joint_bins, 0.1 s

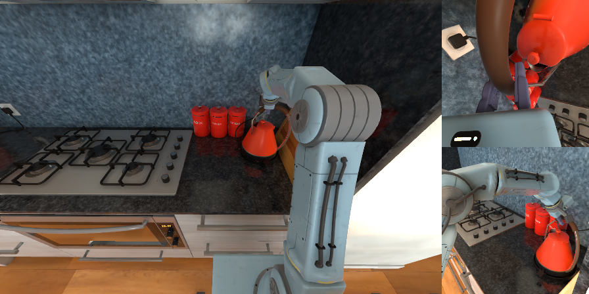R joints -1 22 -1 81 -31 56 -84, 667 -36 1162, 49 -21 -85, -84 17 -52, 21. Torso joints 490. Camera 25 185 1487, 76 0 -65, 0 -100 0

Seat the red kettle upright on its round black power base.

128 128 128 127 128 129 128 215 128
